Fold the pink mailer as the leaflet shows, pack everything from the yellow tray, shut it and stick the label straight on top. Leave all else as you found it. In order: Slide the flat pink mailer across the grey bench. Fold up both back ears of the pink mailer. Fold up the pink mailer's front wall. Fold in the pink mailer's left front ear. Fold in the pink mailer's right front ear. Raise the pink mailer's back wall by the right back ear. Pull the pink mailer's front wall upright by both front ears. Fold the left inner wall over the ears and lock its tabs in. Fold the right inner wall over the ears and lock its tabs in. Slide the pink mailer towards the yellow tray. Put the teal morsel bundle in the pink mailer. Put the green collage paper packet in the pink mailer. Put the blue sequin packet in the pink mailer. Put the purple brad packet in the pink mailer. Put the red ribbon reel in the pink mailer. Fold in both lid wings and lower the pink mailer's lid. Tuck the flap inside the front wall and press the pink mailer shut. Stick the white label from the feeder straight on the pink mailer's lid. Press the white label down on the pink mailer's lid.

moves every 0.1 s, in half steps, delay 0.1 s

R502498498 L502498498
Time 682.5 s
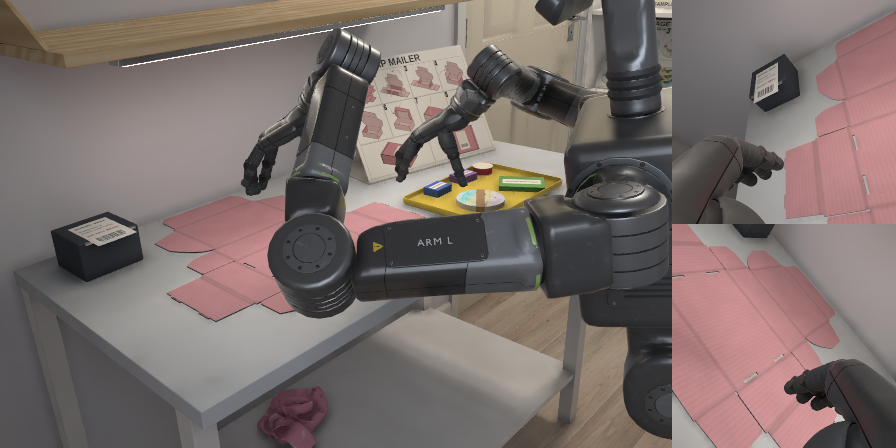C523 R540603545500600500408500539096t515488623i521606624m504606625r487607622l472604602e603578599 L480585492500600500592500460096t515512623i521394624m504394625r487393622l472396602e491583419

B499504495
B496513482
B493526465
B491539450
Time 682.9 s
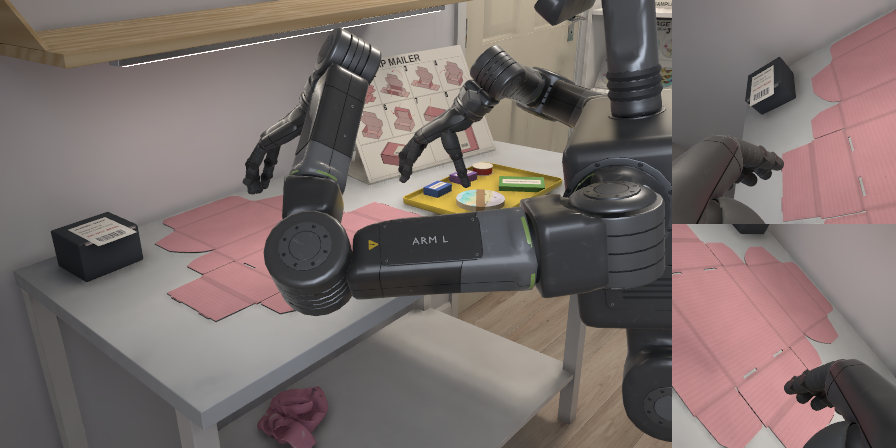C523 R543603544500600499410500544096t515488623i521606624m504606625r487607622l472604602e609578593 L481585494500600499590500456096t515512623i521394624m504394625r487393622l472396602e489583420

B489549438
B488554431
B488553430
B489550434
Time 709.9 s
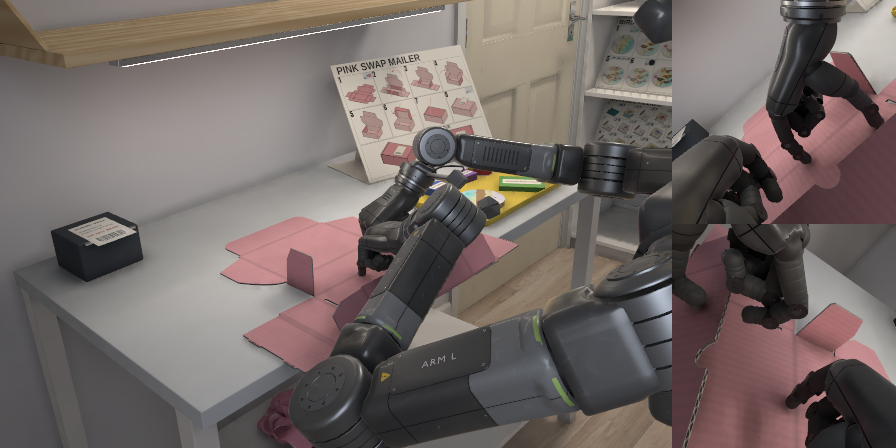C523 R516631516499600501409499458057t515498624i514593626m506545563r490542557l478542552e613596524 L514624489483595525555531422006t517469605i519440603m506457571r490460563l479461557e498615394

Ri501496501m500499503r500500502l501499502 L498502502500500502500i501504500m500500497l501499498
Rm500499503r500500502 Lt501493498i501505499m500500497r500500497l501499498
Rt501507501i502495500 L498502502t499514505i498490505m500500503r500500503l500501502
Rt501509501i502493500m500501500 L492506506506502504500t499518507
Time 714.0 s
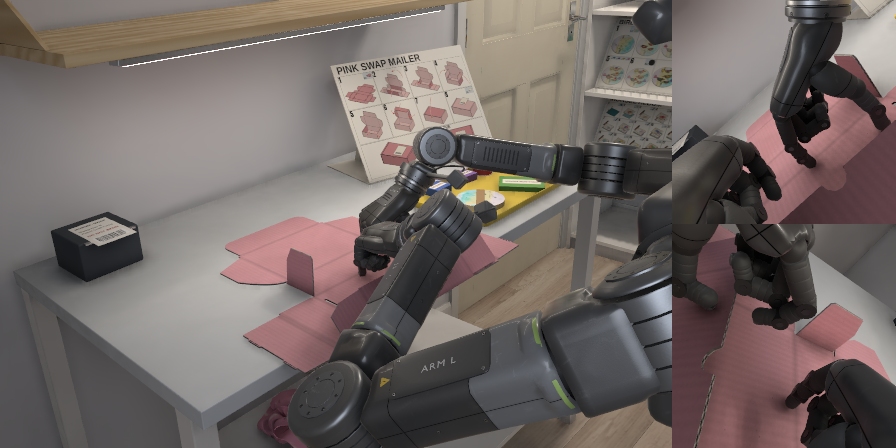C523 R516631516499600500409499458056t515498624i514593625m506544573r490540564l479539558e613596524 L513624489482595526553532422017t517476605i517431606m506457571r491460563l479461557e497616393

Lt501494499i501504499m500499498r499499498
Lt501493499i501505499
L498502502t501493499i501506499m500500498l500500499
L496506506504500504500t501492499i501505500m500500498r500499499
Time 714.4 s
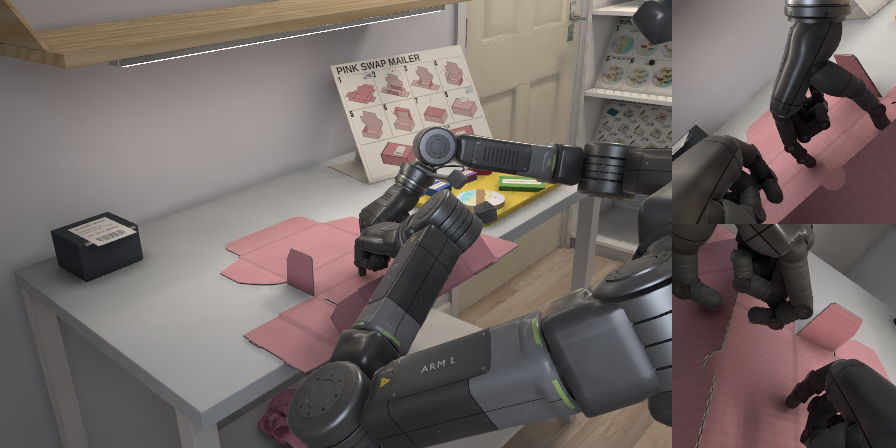C523 R516631516499600501409499458056t515498624i514593625m506544573r490540564l479539558e613596524 L513625489482595526553532422010t517472605i518437605m506456569r490459561l478460555e497616393

L490508510510500508500t500501502i499496503m500500505r500500502l500500502
L488512512514500508500t500502502l500500502
L488514512512500508500t501502502
L492516510t501502502m500500502r500500502l500500502
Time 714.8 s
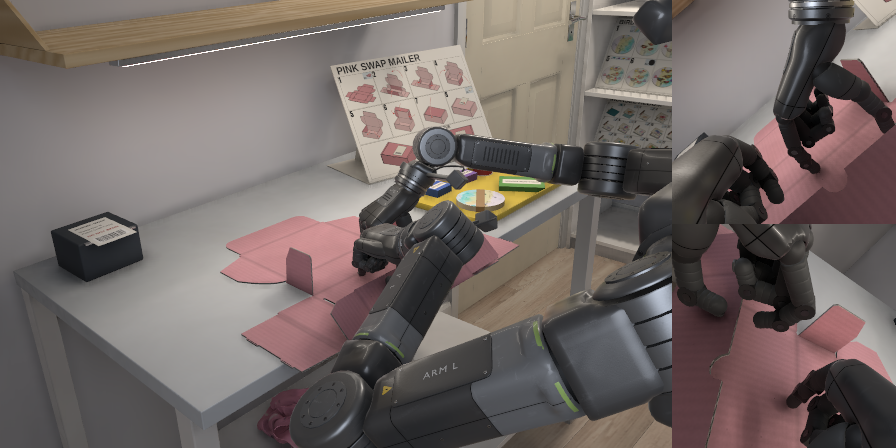C523 R516631516499600501409499459056t513498624i513594625m506544573r490540564l479539558e613596524 L512625490477591534552541425013t517473605i518434608m506456573r490459563l478460557e498618391

L494512508t501504502i500497500r500500502
L504496500482502489500t500510503i499492500r500500502
L516480490463504475500t499516504i498488501
L531468477455510471500t498517504r500501501l501501501
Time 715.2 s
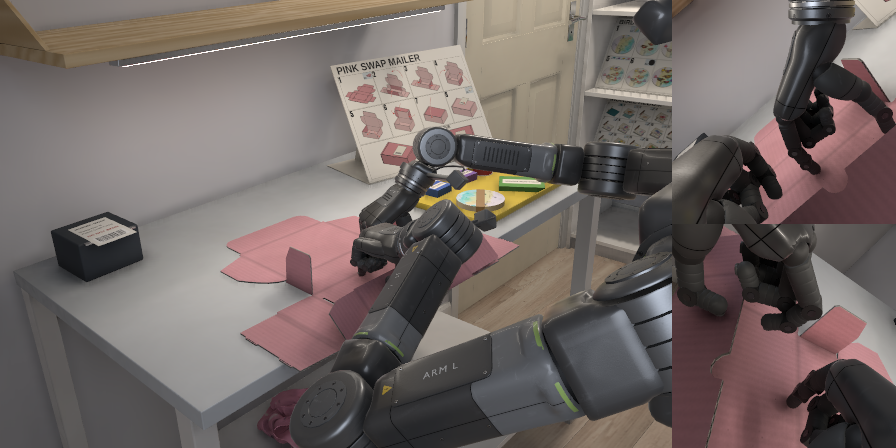C523 R516631516499600501409499459056t514498624i514594625m506544573r490540564l479539558e613596524 L513624490484595525553530421025t517481607i517426608m506456574r490459565l478460559e497615394

L539462471461516477500t498513502
L539442469476518487500t499507500e489454530
L533426473490516494500t500502499e489452522
L521440481t500495499
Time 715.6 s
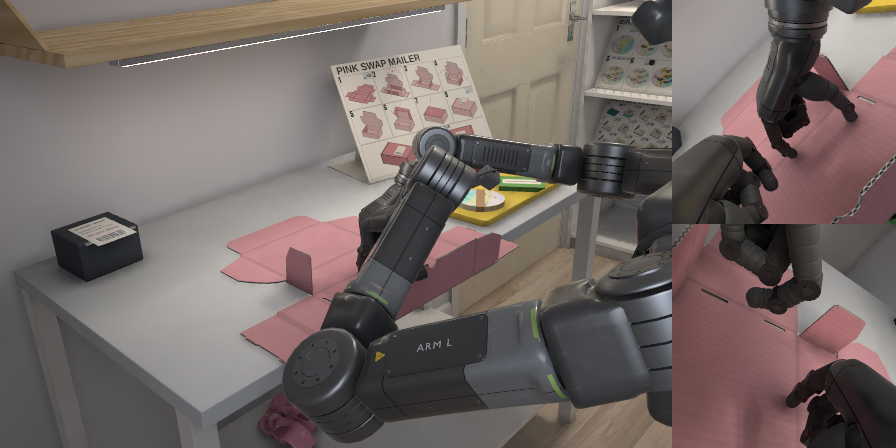C523 R516631516499600501409499458056t514498624i514594625m506544573r490540564l479539558e613596524 L521613483496600509547510412040t515493609i516421609m506456574r490460566l479461559e495606401

L510472492t501493499
hold
Lt500497500
hold
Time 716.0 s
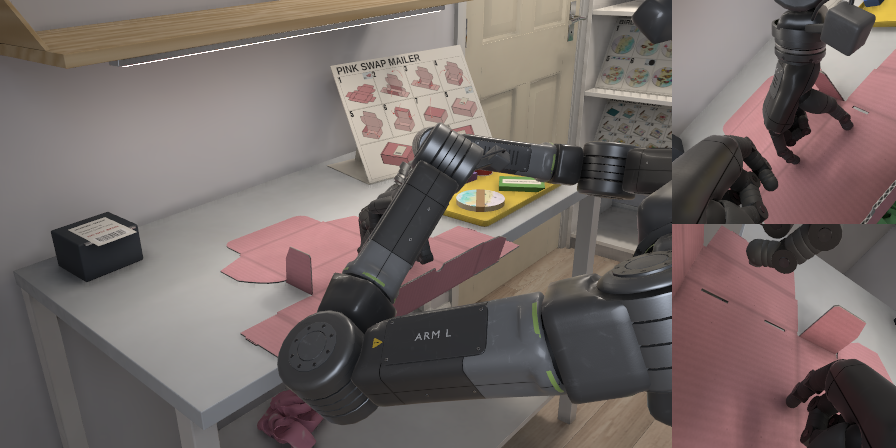C523 R516631516499600501409499458056t514498624i514594625m506544573r490540564l479539558e613596524 L522610482496600508545509411033t515486608i516421609m506456574r490460566l479461559e495605401

Lt500499501i500499502
Lt501503507i500494509m499500510
Lt502511514i502484515m499489532
Lt499520514i504478513m499460547
Lt500521508i505485507m501447540
Li506492501m501451519
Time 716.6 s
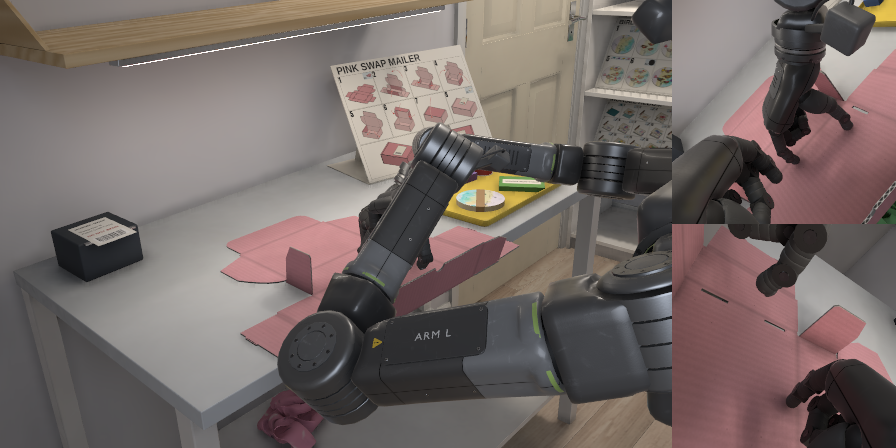C523 R516631516499600501409499458056t514498624i514594625m506544573r490540564l479539558e613596524 L522610482496600508545509411069t516501623i518399625m505435616r490460566l479461559e495604401

Lt500506499i505497499m501471502
Lt499503499m501486499
Lm500494499
Lm500498500
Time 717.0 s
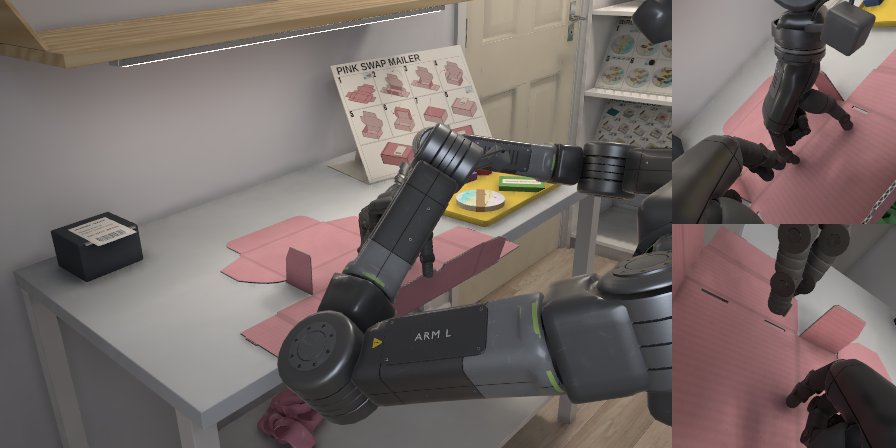C523 R516631516499600501409499458056t514498624i514594625m506544573r490540564l479539558e613596524 L522610482496600508545509411096t516511623i524395624m506395625r490460566l479461559e495605401

L490498484498502502500t499490501i500509501m500507500
L469498453492504504500t500484501i500515501m500512500
L448496424488506504500t500485501i500514501m500512500
L439496412486506506500t500494500i500506500m500510500
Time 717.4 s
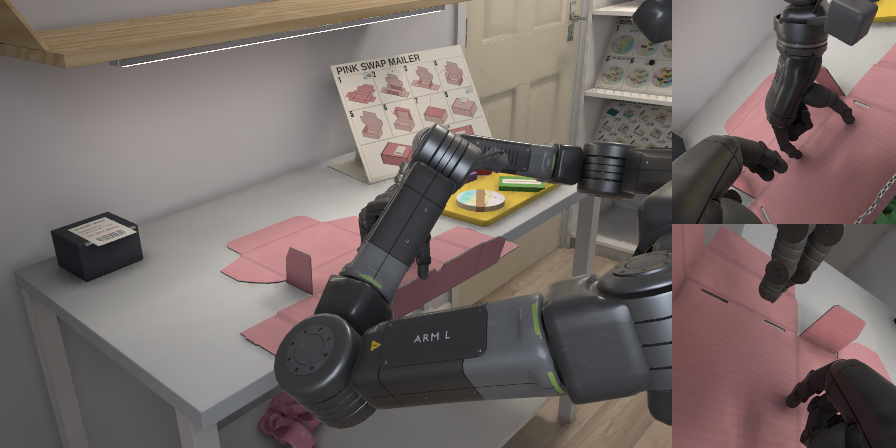C523 R516631516499600501409499458056t514498624i514594625m506544573r490540564l479539558e613596524 L518610476494600505544507410081t515500624i524406625m506403625r490460566l479461559e492604394

L443504418486506506500t500498500i500503500m500505500
L452524435488506504500m500504500
L463546459490504502500t500499500
L476562485
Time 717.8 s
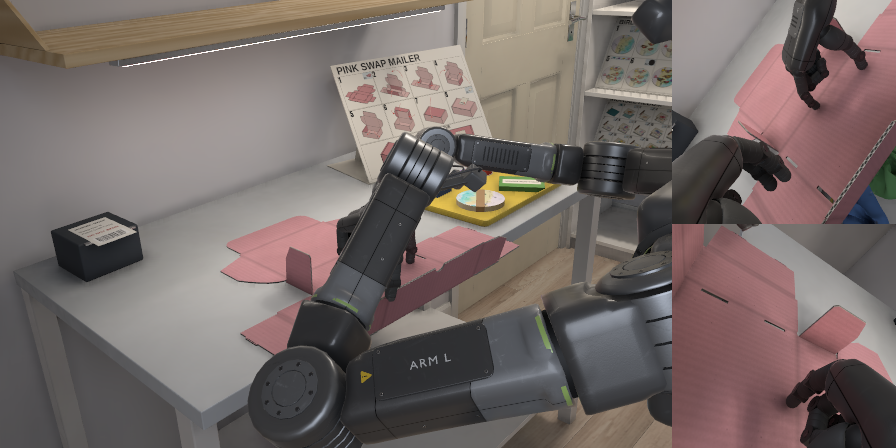C523 R516631516499600501409499458056t514498624i514594625m506544573r490540564l479539558e613596524 L507613461491600497539501408071t515496624i524411625m506410625r490460566l479461559e489604378

L488558500
L496534506
hold
hold
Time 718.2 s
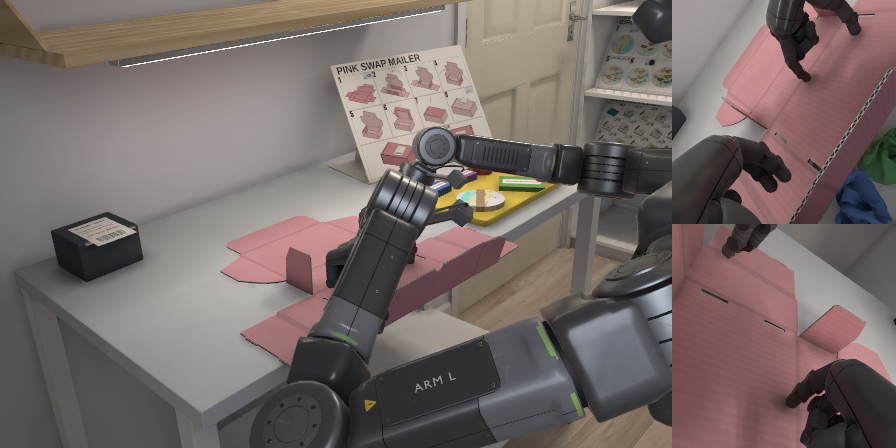C523 R516631516499600501409499458056t514498624i514594625m506544573r490540564l479539558e613596524 L505622460491599496539500408071t515496624i524411625m506411625r490460566l479461559e490608375

hold
L481514523500504502500t500494500i500506500m500505500
L461528547500508502500
L456526567500516500500i500506500m500505500
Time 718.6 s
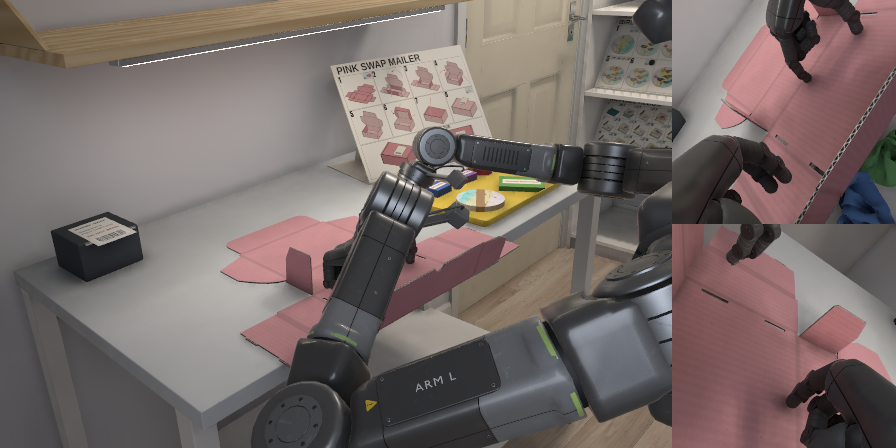C523 R516631516499600501409499458056t514498624i514594625m506544573r490540564l479539558e613596524 L501624464490599496537500407063t515492624i524415625m506414625r490460566l479461559e491608376

L466510577500524500500i500501500m500501500
L485498585502528500500t500494500i500502500m500502500r500500499l500500499
L503498584502526502500t500488500i499504500m500504499r500500497l501500497
L516500562500520502500t501485499i499506500m500506499
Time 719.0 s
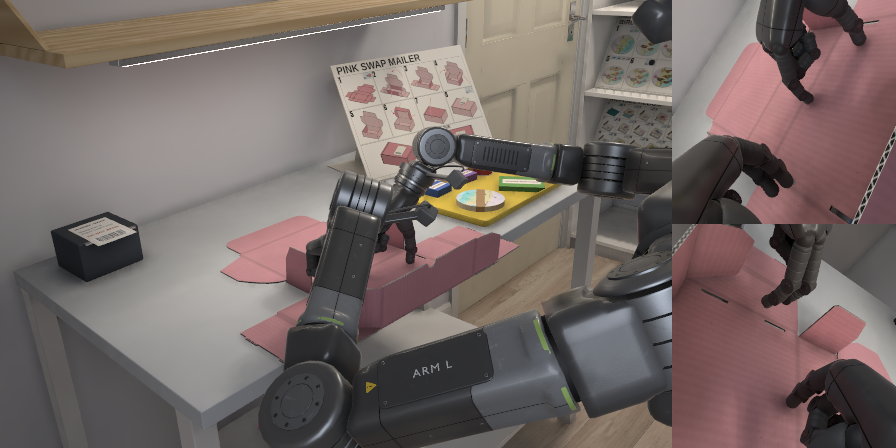C523 R516631516499600501409499458057t514498624i514594625m506544573r490540564l479539558e613596524 L497626480490599498520500402056t515489624i524418625m506417625r490460565l479461558e492608387

L515498528500510500500m500504499r500500497l501499497
L493498472502494500500t500505500i501498500m500499501r500500502l500500502
L468496425502478498500t500510501i501496500m500497501r500500502l500500502e484498424
L449496396502462496500t499512501
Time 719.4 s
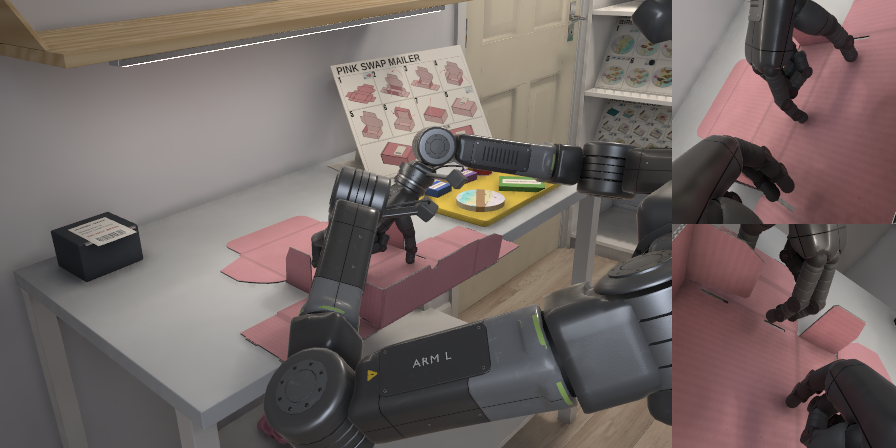C523 R516631516499600500409499458056t515498624i514594625m506544573r490540564l479539558e613596524 L496625477490599498522500402051t515485624i524420625m506419625r490460565l479461558e491608384

L453492391504454492500t500504500r500500502l500500502
L491494404502468492500t500500499
L532494425500484496500t500498500l500500501
L557498472500490498500
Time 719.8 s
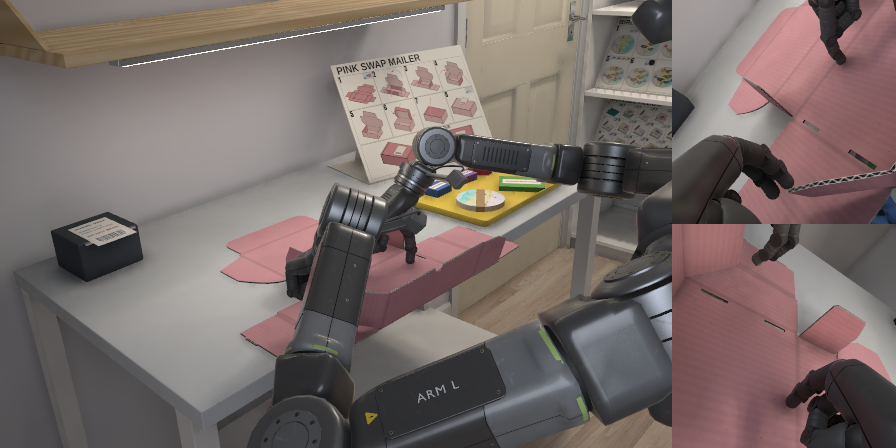C523 R516631516499600501409499458057t514498624i514594625m506544573r490540564l479539558e613596524 L494624458494600498543501410056t515489624i524418625m506418625r490460566l479461560e490607366

L557500520498484498500t500497500i500503500m500503500
L554502560498476498500t500496500i500502500m500501500r500500499
L550502576498470498500t500492499i501506500m500503499r500499498l501500498
L548500573506468498500t501487499i500507500m500506499r500500497l501500497
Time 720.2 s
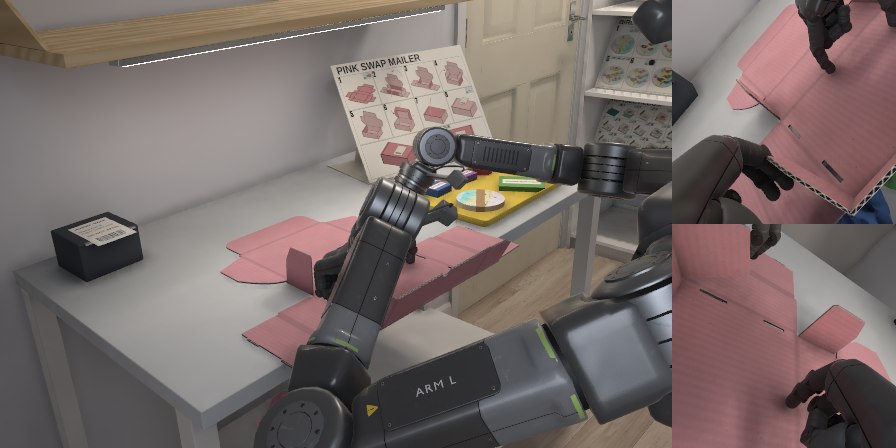C523 R516631516499600500409499458057t514497624i514593625m506544573r490540564l479539558e613596524 L504624466496600498557501418050t515485624i523420625m506420625r490460566l479461559e492610381

L548500557512470498500t501490499r500500497
L539500535510482498500t501489498i500506499m500507499r500500497l501500497
L533500523t504490498i500507499m500507499r500500497
L525500517500498500500t503492499i500507499m500506499r500500497l500500498e507498526
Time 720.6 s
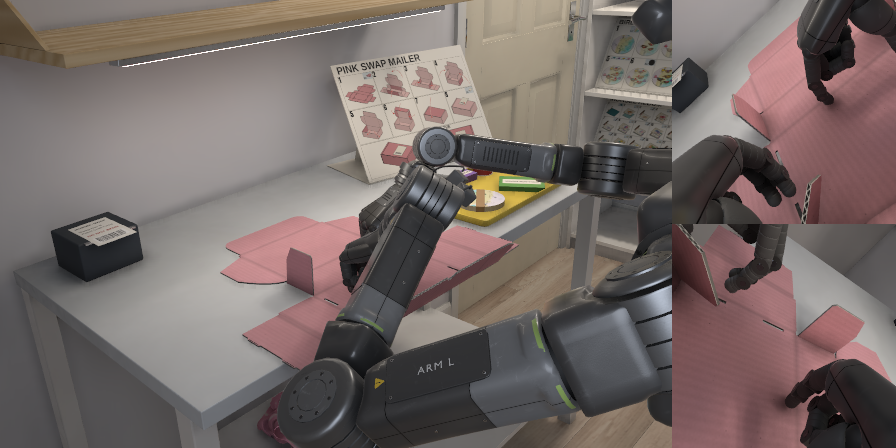C523 R516631516499600500409499458057t514497624i515593625m506544573r490540564l479539558e613596524 L511624474497600503568504426027t514471622i523429624m506428624r490460562l479461556e496613393

L522500515t502498500i500504500m500504500r500500497l500500498e505496522
L520500511t502497500i500504500m500504500l500500498
L520502509t501496500i500504500m500504500r500499497l500499498
L518502507t501495500i500504500m500504500l500499498
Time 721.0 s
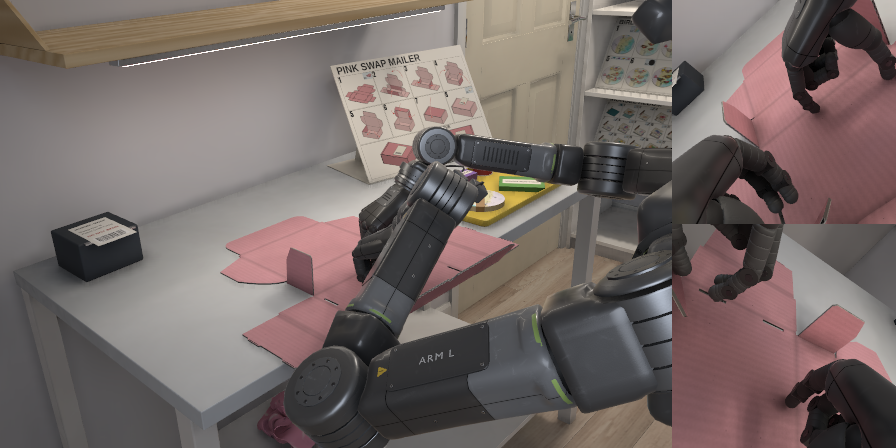C523 R516631516499600500409499458057t514497624i515594625m506544573r490540564l479539558e613596524 L515624476497600503568504427016t515465621i523435624m506434623r490460559l479460553e497612397

L518500507t501496500i500504500m500504500
Lt501496499i500504499m500504499r500499499l500499499
Lt501498500m500503500
L490498492t500503501i500499500m500499500r500500501l500500501
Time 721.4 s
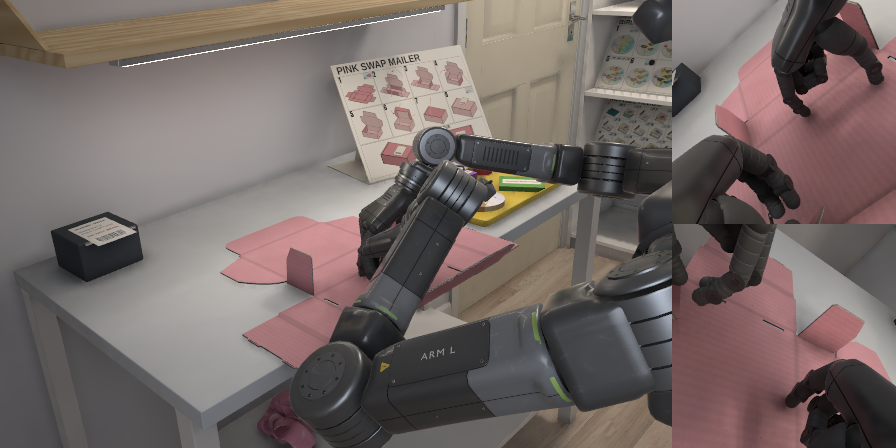C523 R516631516499600500409499458057t514498624i515594625m506544573r490540564l479539558e613596524 L518624477497600503568504427006t516460621i523440623m506439623r490459557l478459552e498613399

L478494485t499513503i500492502m500493502r499499504l501502503
L469492481t499518503i500489502m500489502r500501505l500501504
L467492481t499512503i500495501m500496502l500501504
L469490481t500514501i500494500m500494500r500502504
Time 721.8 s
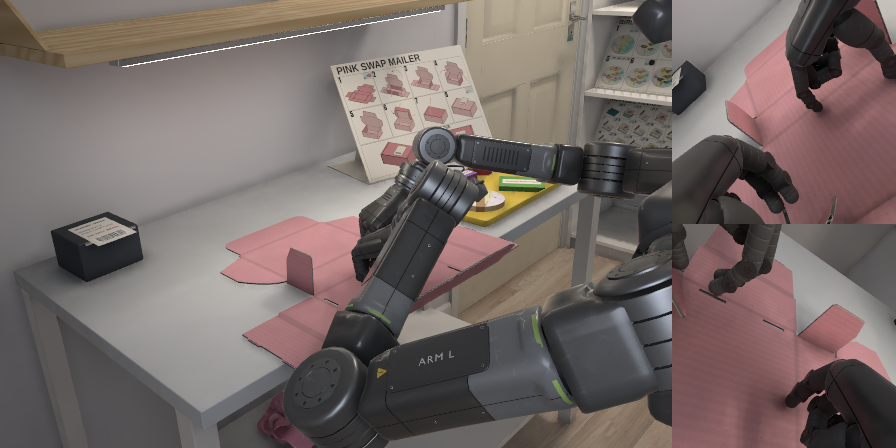C523 R516631516499600500409499458057t514498624i515594625m506544573r490540564l479539558e613596524 L513623474497600503568504427028t515473624i523430625m506430625r490460562l478460556e496612394

L469484481t500516501i500493500m500493500
L471466483t500516500r500500502l500500502
L474446487t501512500r500500502e476456491
L482428493t500501500e470428497
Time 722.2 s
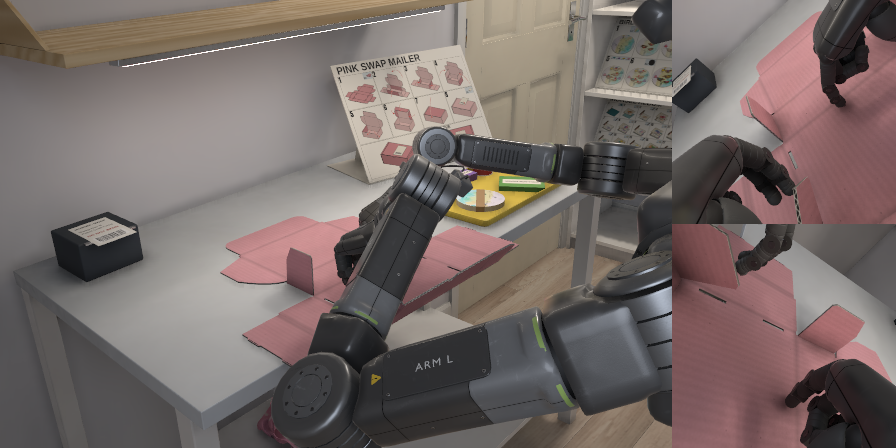C523 R516631516499600500409499458057t514497624i515594625m506544573r490540564l479539558e613596524 L507617470497600503568504427051t515489624i523424625m506423625r490460565l478461558e492608390

L490424496t500495500r500499501l501500501e470416501
L496446498t500493500l501500501e482440503
L498478498
hold
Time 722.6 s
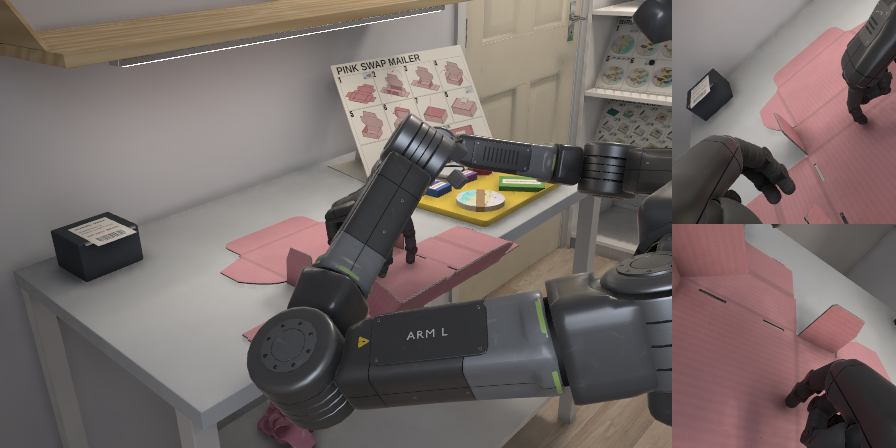C523 R516631516499600500409499458057t514497624i515594625m506544573r490540564l479539558e613596524 L506606470497600503568504427046t515484624i523424625m506423625r490460566l479461559e488596390

hold
hold
R510494504 L508498514498524502500t500506500i500494500m500494500
R518458509 L515496526496548504500t500511500i500488500m500488500
R526422513t501501501 L519492529496560504500t500514500i500486500m500486500
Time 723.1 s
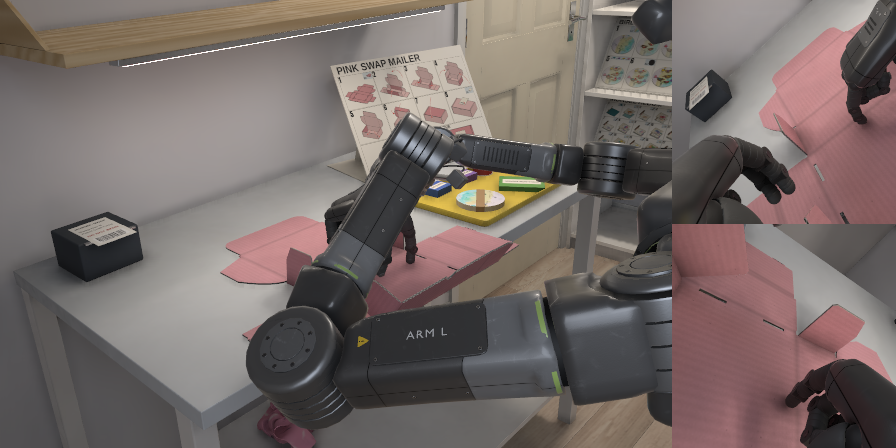C523 R517631516500600500409500458055t514500624i515594625m506544573r490540564l479539558e614595525 L506607471497600502560504420051t515486624i523421625m506420625r490460566l479461559e488596390

R536402511i500501500m500500501r500500502l500500501 L521488525498560504500
R560408510t500499500e543460523 L521492523498558504500
R550444506m500500501l500500501e537474517 L512496516498538502500
R526480503
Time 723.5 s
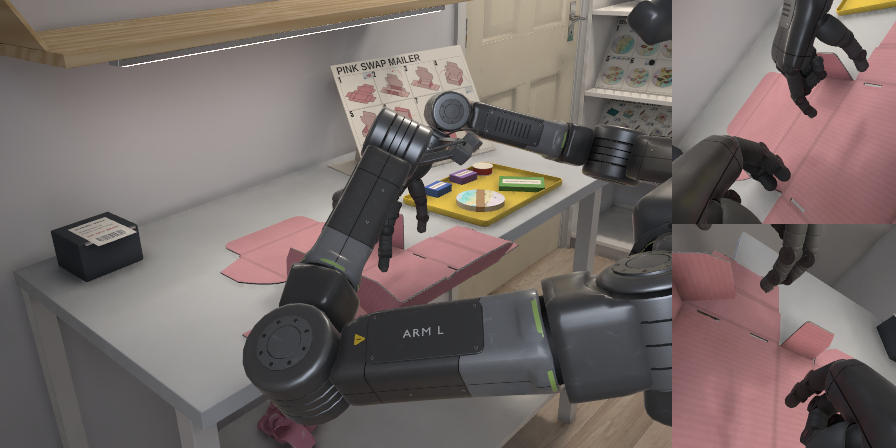C523 R526613519499600500409499458055t515500624i515594625m506544574r490540566l479539559e622588529 L509605477494600501524503403075t515498624i523409625m506408625r490460566l479461559e488595391

hold
hold
hold
hold
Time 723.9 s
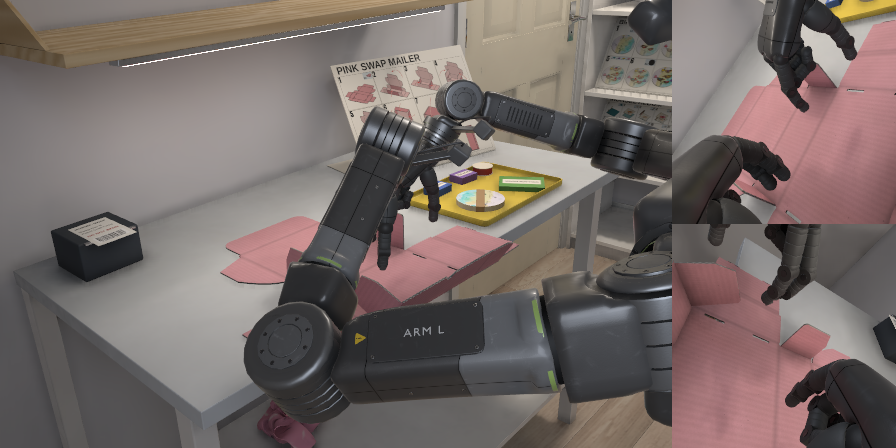C523 R527613519499600500409499458055t515499624i515594625m506544574r490540566l479539559e622588529 L510605477494600501521502402075t515499624i523409625m506408625r490460566l479461559e488595391

R518482501 L506496502500510502500
R538468505500500498500t500504500i500496500 L510496508500524502500
R568458502502508498500i500498500 L512498516498540504500
R586464493502518500500t501511501i501489501m500500499r500500499l500500499 L513502524496552504500
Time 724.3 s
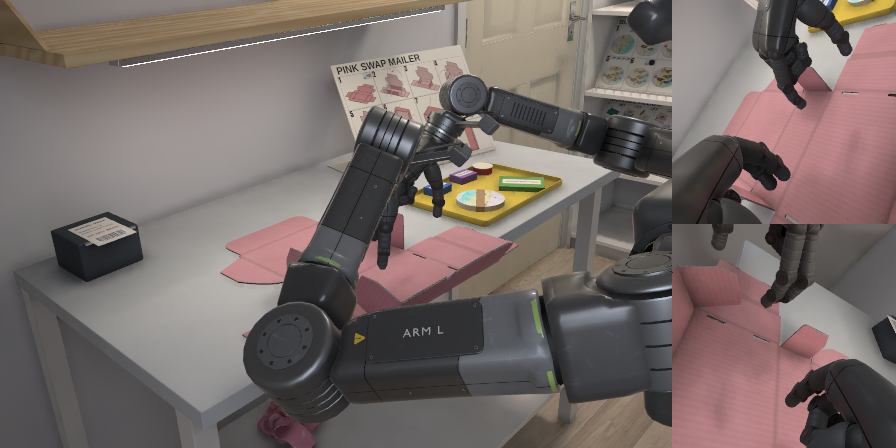C523 R531609520500600500409500458053t515501624i515592625m506544574r490540566l479539559e627586531 L511605478493600502511502401075t515499624i523409625m506408625r490460566l479461559e488595391

R590478483504538500500t500502500i500497499m500500501r500500499l500500501 L513508532498560506500
R577494476506552500500t500505500i500495500m500499500l501500500 L511514538500562506500
R569506468506560498500t497498499i499503499m500500501r500500501l500500501 L503528542502560508500
R565508466506562500500t498498499i500502499 L495540544504558510500
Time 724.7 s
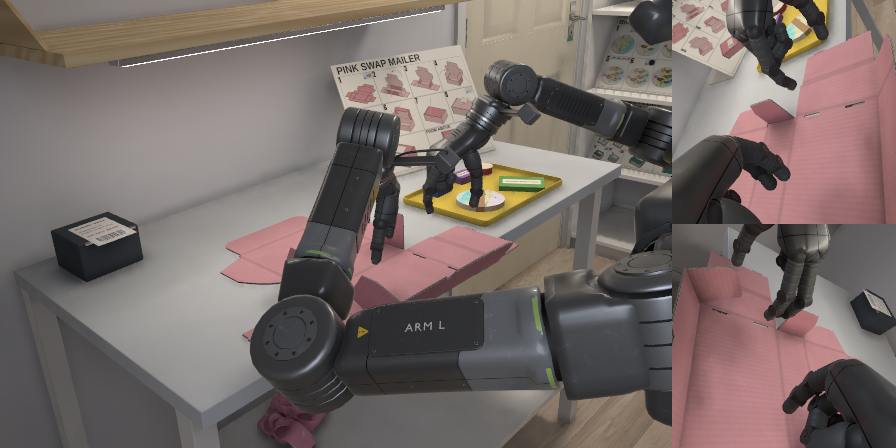C523 R548606517500600504401500485044t515507624i515587625m506543574r490540566l479539560e645585533 L513607485490599503470500405075t515499624i523409625m506408625r490460566l479461559e490596397

R565510464506562500500t499497499 L493552542506556510500
R565514464506562500500 L495560536504552508500
R557524470506556498500t501500500i500501500 L497570522504532506500
R545536479506548498500t502500500e506502500 L496578512502514502500
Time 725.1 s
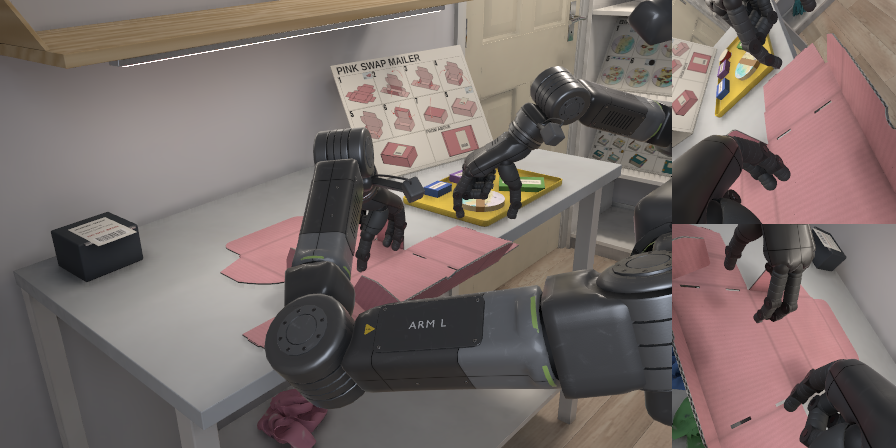C523 R561608510502600508404500528047t513504623i515589624m506544575r490540566l478539560e652584532 L511618494487599510438500422075t515499624i523409625m506408625r490460566l479461559e493601402

R520560491504528498500e504516498 L498574502
R500572504 L500560500
R494554506 L500546498
L500536498
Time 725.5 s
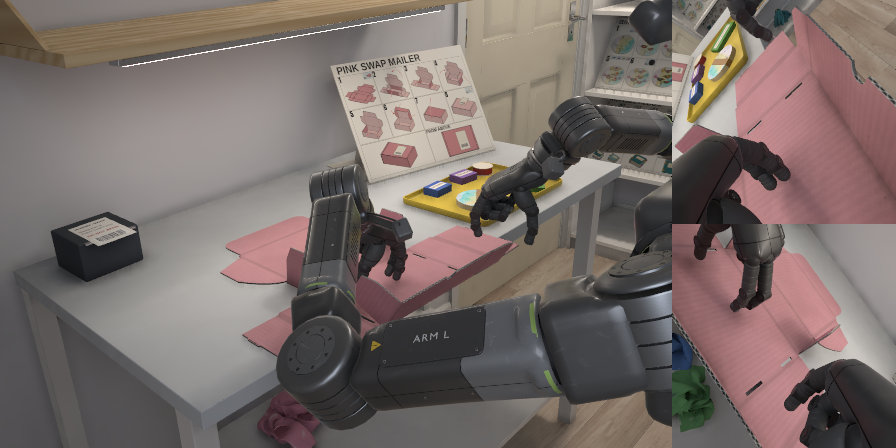C523 R565620510504599510410500544048t515504623i515589624m506544575r490540566l478539560e654588532 L511631495487599512435501424075t515499624i523409625m506408625r490460566l479461559e495607400

L498534496
Li501498500
L496534498t501499500
R496500500 Li502497500
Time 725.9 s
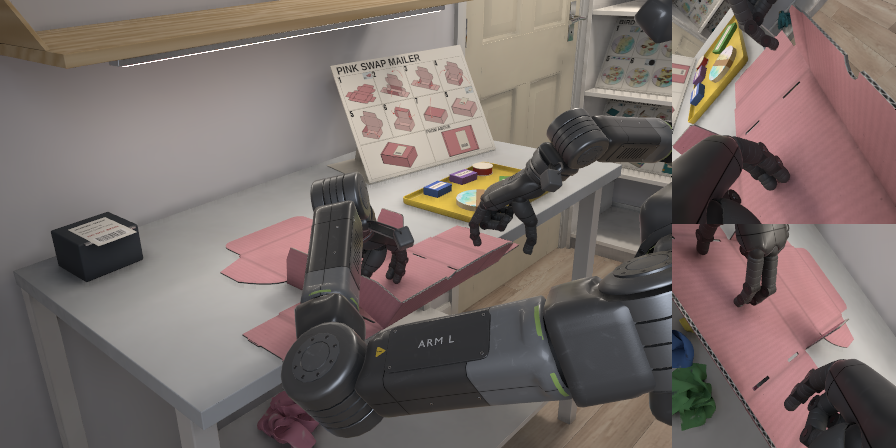C523 R565621510504599510410500544048t515504623i515589624m506544575r490540566l478539560e654588531 L512631495488598513435502424075t514499624i522410625m506408625r490460566l479461559e495607400

Lt502498500
Li502496501
Li503496501
R494500504 Lt502497501
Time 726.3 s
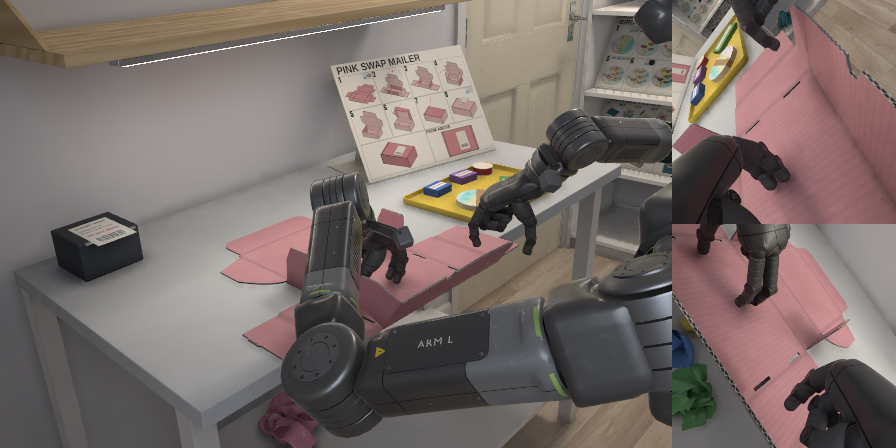C523 R565622509504599510410500544048t515504623i515589624m506544575r490540566l478539560e653588532 L511631496488598514435502424075t515499624i523410625m506408625r490460566l479461559e495607400

Li502495500
R494500504 Li502495500
hold
hold
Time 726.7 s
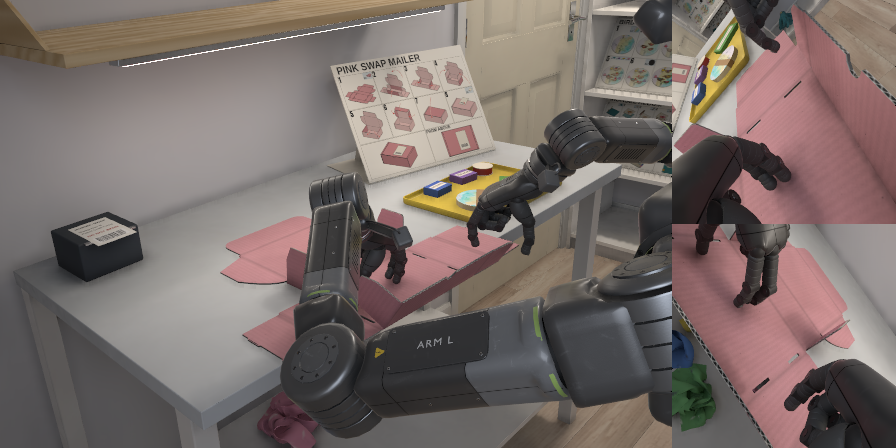C523 R564622510504599510410500544048t515504623i515589624m506544575r490540566l478539560e653588532 L511631495488598514436503424075t515499624i524410626m506408625r490460566l479461559e495607400

Li502494499
hold
Rt500498501i501502501m500500504
Rt500493501i503508501m499505522
Rt500488501i506512501m499528544 Li502494499
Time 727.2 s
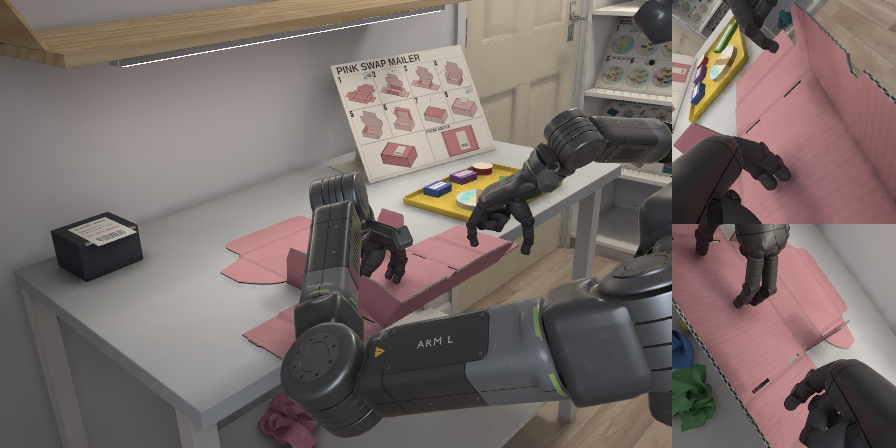C523 R564622510504599510410500544052t515502624i516593625m506544582r490540566l478539560e653588532 L511631495488598513436502424075t515498624i524409625m506408625r490460566l479461559e495607400

Rt500486499i506510500m500554544 Lt501497501
Ri506507499m501552527 Li502493500
Ri503504499m502537507
Rm501516500
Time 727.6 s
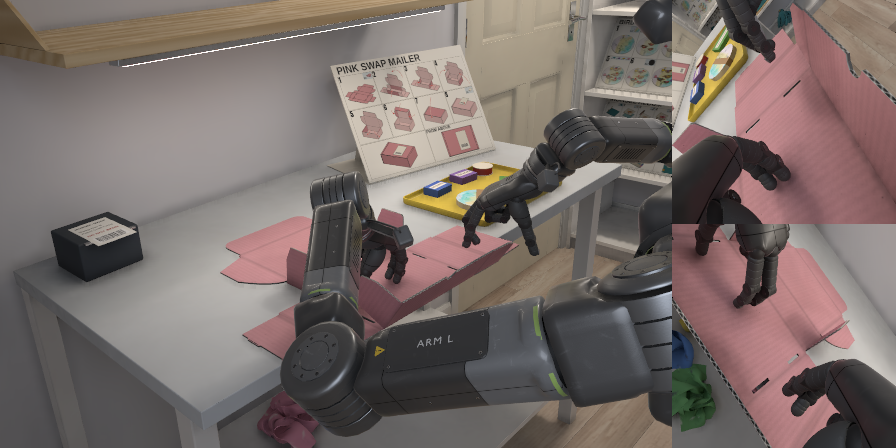C523 R564622510504599510410500544096t515488623i523604625m506599626r490540566l478539560e653588532 L511631495487598513436502424074t515498625i524409626m506408625r490460566l479461559e495607400

hold
R496504506t500502501i500494501m500497500 Lt501499500i501495499m500501500
R481516525498500500500t500508501i500488501m500490500 Lt500496500i501500500m500503500r500500499
R461530545498498500500t500511501i500486501m500488500 Lt500491500i500503500m500505500r500500497l500500497
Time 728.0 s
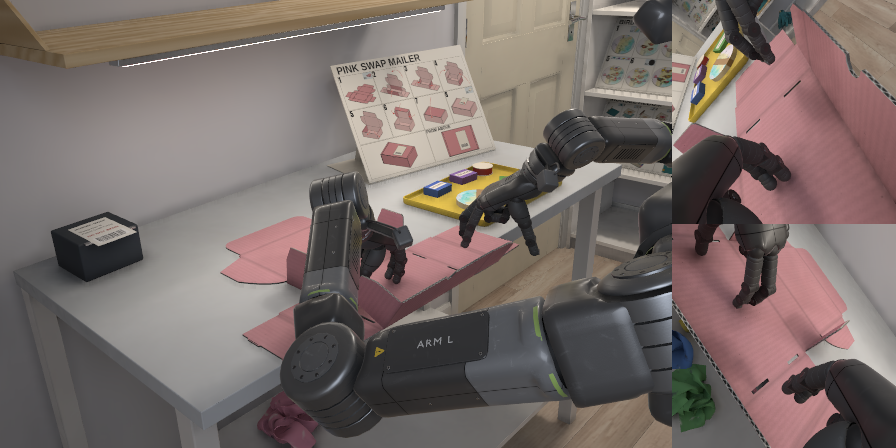C523 R563623511504599509410500543096t515490624i523599625m506601626r490540566l478539560e653589532 L511631495487598513436502424074t515498625i523409625m506409625r490460566l479461559e495607400

R442526554498490500500t500513501i500488500m500489500 Li500504501
R432512550500482500500i500489500m500488500 Lt501492500i500502500m500501500r500500497
R421502538500476500500t500495499i500497500m500493500 Lt501494500i501501500m500498500r500500497l501499498
R417500525500476500500t500495500i500502500m500501500r500500499l501500499 Lt501495500l500499498
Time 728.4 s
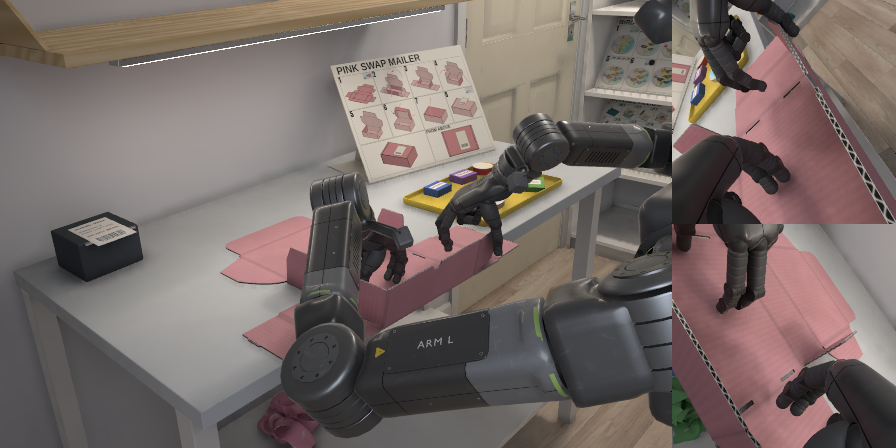C523 R550626521504600509406501534071t515500625i523585626m506587626r490540566l478539560e646591532 L512631495488598513435502424073t514499624i523410625m506412625r490460562l479460556e495607400

R416500503500478500500t500502501i500501500m500502499r500500497l501500497e436498500 Lt501496501i501500501m500498500r500499498
R428500488502480502500t501514503i500497501m500499500 Lt501496501m500498500r500499500l500500501
R478500493502492502500i500496500r500500497l501500497 Lt501497501r500500501
R534500509500508500500t501512501i500494500m500494500r500500497l501500497 Li501499500r500500502
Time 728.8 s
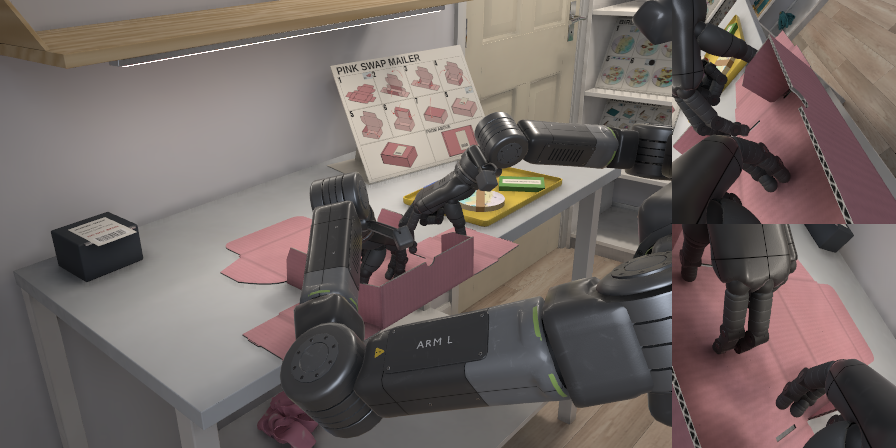C523 R538626520502599510402500521067t515504627i523585626m506587625r490540563l479539557e636591531 L511631496488598513435502424075t514499624i523410626m506410625r490459561l479460556e495607400

R581498525498524500500r500500497 Lr500500502l500501502
R601496531496534502500t500505499i500496500m500496499r500500497l500500498
R607494527494540502500t500504498i500496499m500496499r500500497l500500498 Lr500500502
R603494515492538502500t500504498i500496499m500496499l500500498
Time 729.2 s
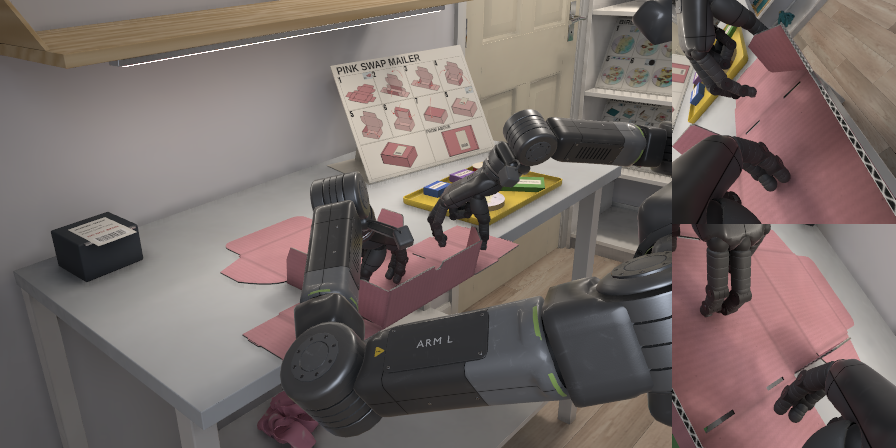C523 R556625525503600507409499541053t515513626i523579626m506582624r490540560l479539554e653590531 L512631496488598513435502424075t514500624i523410625m506409625r491459563l478461557e495607400

R579496477t500488498i500502500m500500501r500500506l500500506
R548498446496504500500t500492499m500502501l500500506e538492493 Ll501500501
R494500442498506498500t500499499r500501506e474500505 Lt501497500
R447502460500516498500t500503500i501497500m500497500e414510513
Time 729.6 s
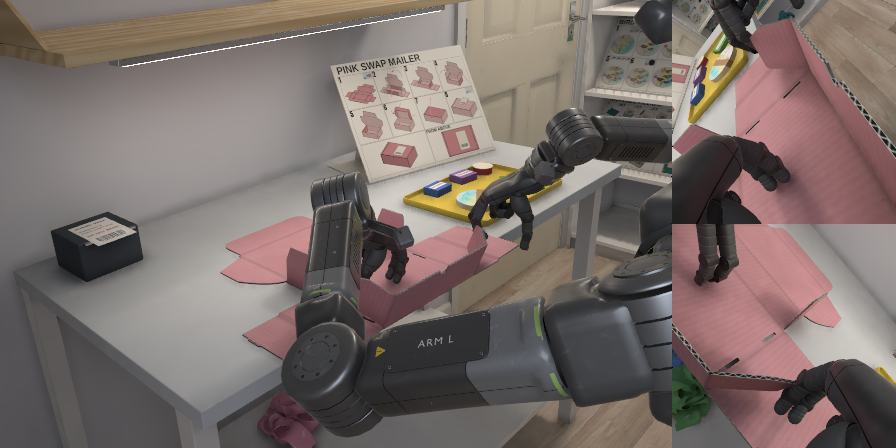C523 R567624518502600504414499551060t515507624i523581626m506582625r490540565l479539559e661589530 L512631496488598513435502424075t514500624i523411625m506409625r491459564l479461558e495607400

R415502473500526498500t500506500e380514514
R413502479498530500500t500508500i500495500m500495500
R427498474498532506500t500512500i500495500m500495500
R447500466498528510500i500495500m500495500
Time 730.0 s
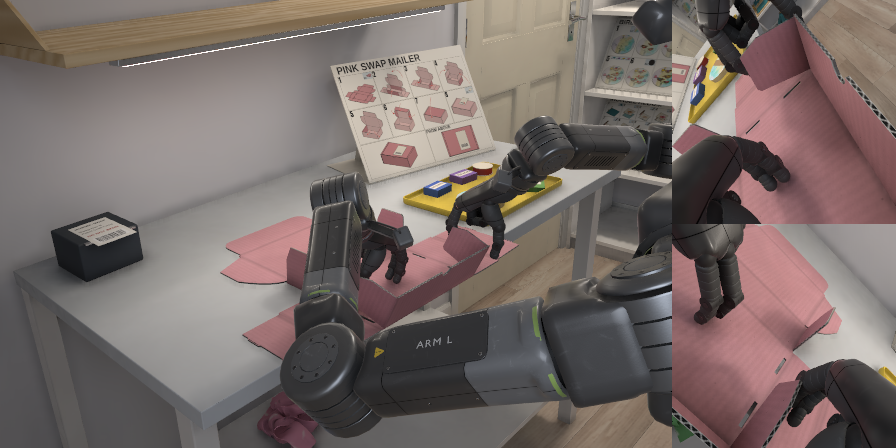C523 R552624513502600503426499567045t515516624i523576626m506576625r490540566l479539559e638592531 L512631496488598513435502424075t514500624i523410625m506409625r491459564l479461558e495607400

R465500467498518510500t500504500i500496500m500495500
R473502469t506504500
R477502475t507504500i500496500m500497500r500500499 Lt501497501r500501501
R483502479t505508499i500494499m500496499r500500497l500500497
